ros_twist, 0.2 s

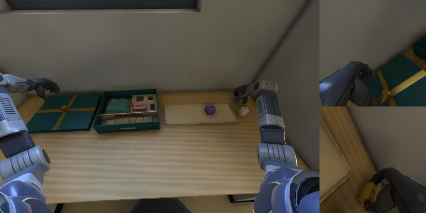R 635 -551 876, 7 -42 -90, 98 18 0, 46, tips 15 16 124, 23 77 125, 7 77 125, -10 40 59, -21 40 54. L 598 517 994, 13 0 -99, -99 1 -13, 50, tips 15 -14 124, 21 -79 125, 4 -79 125, -13 -79 122, -27 -82 109. Base. Camera 113 -4 1414, 67 -4 -74, -5 -100 0

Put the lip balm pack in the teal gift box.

right_twist: {linear: {x: -0.001, y: 0.012, z: 0.083}, angular: {x: 0.00, y: 0.00, z: 0.00}}
right_gripper: {position: 0.031}
right_thumb: {thumb_x: 0.000, thumb_y: 0.000, thumb_z: 0.000}
right_index: {index_x: 0.000, index_y: 0.000, index_z: 0.000}
right_middle: {middle_x: 0.000, middle_y: 0.000, middle_z: 0.000}
right_ring: {ring_x: 0.000, ring_y: 0.000, ring_z: 0.000}
right_little: {little_x: -0.002, little_y: 0.004, little_z: -0.006}
left_twist: {linear: {x: 0.000, y: 0.000, z: 0.000}, angular: {x: 0.00, y: 0.00, z: 0.00}}
left_gripper: {position: 0.050}
left_thumb: {thumb_x: 0.000, thumb_y: 0.000, thumb_z: 0.000}
left_index: {index_x: 0.000, index_y: 0.000, index_z: 0.000}
left_middle: {middle_x: 0.000, middle_y: 0.000, middle_z: 0.000}
left_ring: {ring_x: 0.000, ring_y: 0.000, ring_z: 0.000}
left_little: {little_x: 0.000, little_y: 0.000, little_z: 0.000}
cmd_vel: {linear: {x: 0.000, y: 0.000}, angular: {z: 0.00}}
